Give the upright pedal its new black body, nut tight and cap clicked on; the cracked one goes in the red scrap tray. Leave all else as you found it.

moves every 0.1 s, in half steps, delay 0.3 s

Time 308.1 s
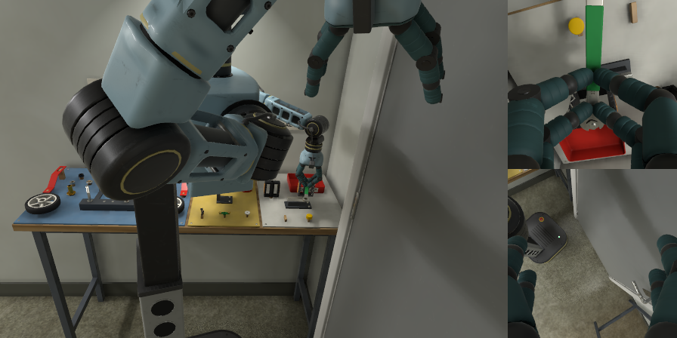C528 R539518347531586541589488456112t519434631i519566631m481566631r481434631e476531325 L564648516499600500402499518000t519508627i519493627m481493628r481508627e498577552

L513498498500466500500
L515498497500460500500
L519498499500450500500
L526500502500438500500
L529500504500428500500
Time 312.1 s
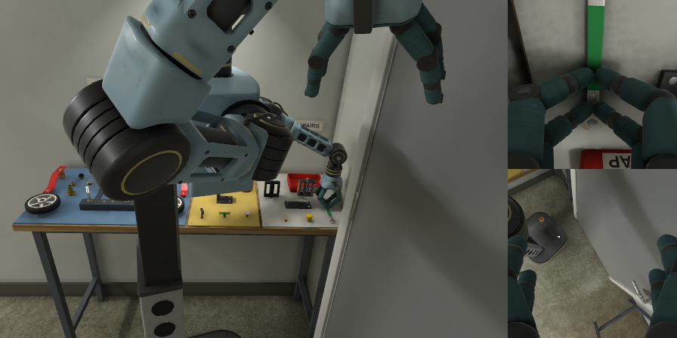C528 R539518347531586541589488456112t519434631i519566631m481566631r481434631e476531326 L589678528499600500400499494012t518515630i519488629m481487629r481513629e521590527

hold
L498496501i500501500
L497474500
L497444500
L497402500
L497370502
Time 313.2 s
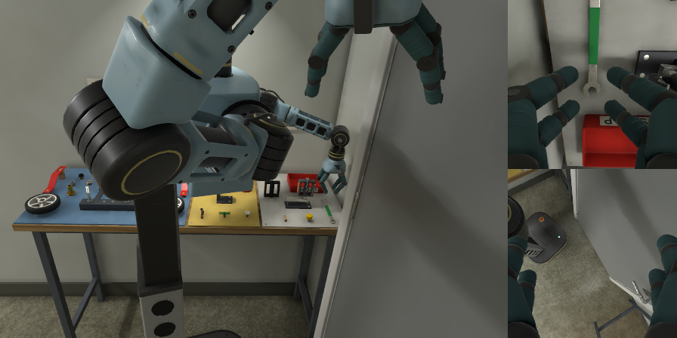C528 R539518347531586541589489456112t519434631i519566631m481566631r481434631e476531326 L588654528500600500400500493024t518520631i519480631m481480631r481520631e515580540

L368476509498366501500t500501501i500496501m500497501r500504501
L383494506498390501500t500502501
L410506504498426501500
L448508502
L474506501500482503500i500498501r500502501
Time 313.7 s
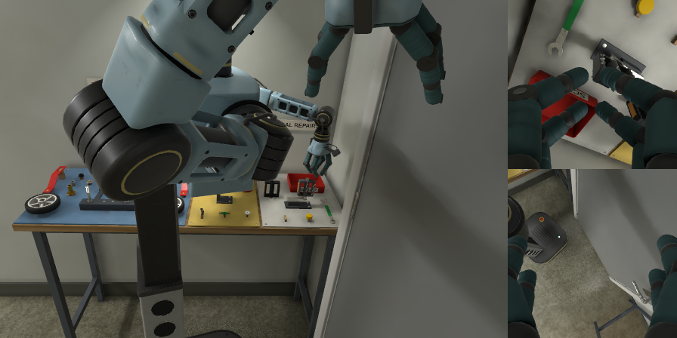C528 R539518347531586541589489456112t519434631i519566631m481566631r481434631e476531325 L569643530501600500426501432015t518517630i519485630m481485630r481514630e497576553

hold
hold
hold
L497500500
L497502500500502500500
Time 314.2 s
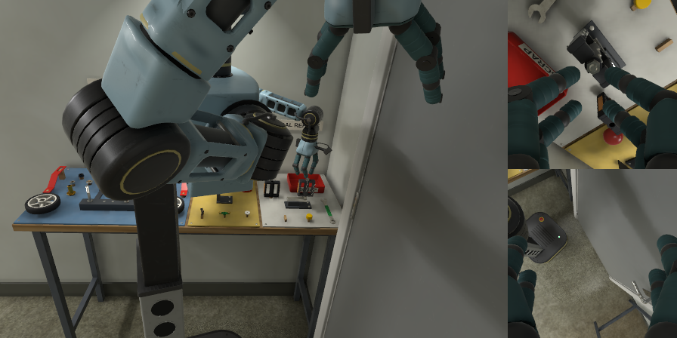C528 R539518347531586541589489456112t519434631i519566631m481566631r481434631e476531325 L562644530500600500439500421021t518518631i519481631m481482631r481519631e491575555

L496510501500508500500
L497518502499512498500
L497524502499512498500
L498524501t500496500i500505500m500504500r500495500
L498518501500504500500
Lt500496500i500505500m500504500r500494500
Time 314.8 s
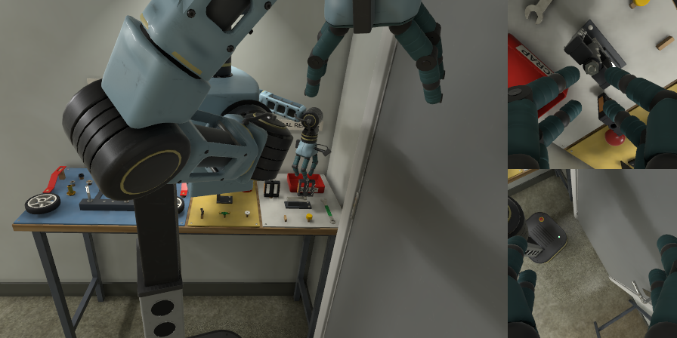C528 R539518347531586541589488456112t519434631i519566631m481566631r481434631e476531326 L562647530500600500435500424021t518518631i519481631m481482631r481519631e491576555

Lt500496500i500505500m500504500r500494500
Lt500496500i500505500m500504500
Lm500504500
L496504498500492500500t500498499i500505498m500503499r500496498
L493504493498450501500t500495498i500510496m500507497r500492496
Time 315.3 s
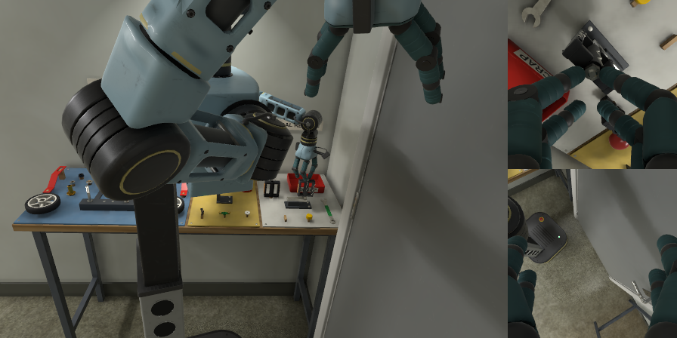C528 R539518347531586541589488456112t519434631i519566631m481566631r481434631e476531325 L562648530501600500434500425011t518513631i519486631m481487631r481511631e491576555

L490504485498402501500t500493496i500513494m500510495r500489494
L491502480500364503500t500493497m500508496
L493502476500344503500t500492497i500513495m500507497r500492497
L498502472500336503500t500496499i500508497m500502499r500497499
L503502473500334500500
